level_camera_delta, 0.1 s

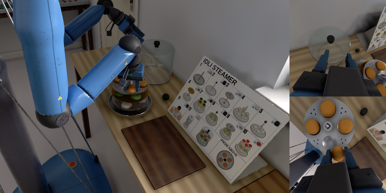R -24 580 782, 3 96 26, 100 -1 -9, 39. L 7 506 1095, 76 65 -3, -3 0 -100, 52. Base. Camera 744, 3 63 78, 100 -5 0

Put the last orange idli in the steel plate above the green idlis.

R482500529501500501499 L500500500 B500500500
